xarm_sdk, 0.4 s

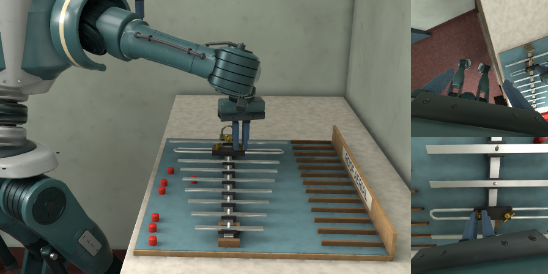R 361 -389 58, 1 1 -100, -71 70 0, 11. L 352 -10 337, 0 0 -100, 0 -100 0, 110. Base. Camera -775 -1076 564, 77 54 -34, 57 -82 0
right.set_servo_cartesian([361.3, -389.4, 57.8, -179.9, 0.6, -134.6])
right.set_gripper_position(87)
left.set_servo_cartesian([352.2, -9.9, 336.5, 180.0, 0.0, 0.0])
left.set_gripper_position(850)
base.move(0.0, 0.0, 0.0)

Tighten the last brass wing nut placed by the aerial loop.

right.set_servo_cartesian([361.4, -389.3, 57.9, -180.5, 0.2, -134.6])
right.set_gripper_position(180)
left.set_servo_cartesian([352.1, -9.9, 336.6, 180.0, 0.0, 0.0])
